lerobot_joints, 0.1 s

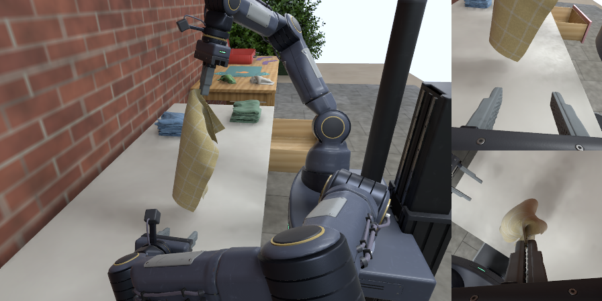R joints 1 29 67 76 -43 94 20, 425 -10 1245, 23 17 -96, 63 -78 1, 2. L joints 65 52 53 94 4 67 -112, 440 227 955, -1 -92 -40, -100 1 0, 60. Torso joints 530. Base. Camera 214 729 1457, 19 -87 -46, -98 -19 -3
{"right_j1.pos": 1.0, "right_j2.pos": 29.5, "right_j3.pos": 67.0, "right_j4.pos": 75.7, "right_j5.pos": -43.2, "right_j6.pos": 94.0, "right_j7.pos": 20.2, "right_grip.pos": 2, "left_j1.pos": 65.0, "left_j2.pos": 52.3, "left_j3.pos": 52.7, "left_j4.pos": 93.7, "left_j5.pos": 4.1, "left_j6.pos": 67.2, "left_j7.pos": -112.2, "left_grip.pos": 55, "t1.pos": 530.4, "forward.pos": 0.0, "left.pos": 0.0, "turn_left.pos": 0.0}

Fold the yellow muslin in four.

{"right_j1.pos": -0.7, "right_j2.pos": 28.2, "right_j3.pos": 65.4, "right_j4.pos": 76.3, "right_j5.pos": -43.7, "right_j6.pos": 93.5, "right_j7.pos": 28.7, "right_grip.pos": 3, "left_j1.pos": 64.7, "left_j2.pos": 52.9, "left_j3.pos": 52.7, "left_j4.pos": 93.4, "left_j5.pos": 4.3, "left_j6.pos": 67.2, "left_j7.pos": -112.2, "left_grip.pos": 55, "t1.pos": 530.5, "forward.pos": 0.2, "left.pos": 0.2, "turn_left.pos": 0.0}
